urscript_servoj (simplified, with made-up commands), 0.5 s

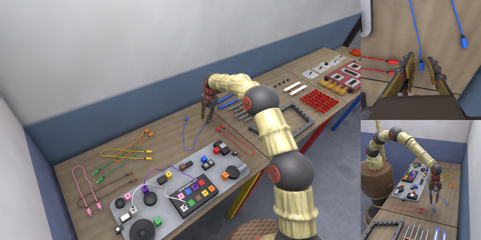R joints 8 44 16 60 -4 57 -126, 789 -125 897, 4 -6 -100, 87 50 1, 28. Torso joints 176. Base. Camera 31 411 1755, 64 -31 -70, -38 -92 6
servoj([0.1444, 0.7631, 0.2733, 1.0501, -0.0641, 0.9989, -2.2016])
rq_move(200)
set_torso([0.176])
set_base([0.000, 0.000, 0.0000])

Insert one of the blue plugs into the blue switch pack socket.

servoj([0.1682, 0.8608, 0.2700, 0.9787, -0.0918, 0.9581, -2.2451])
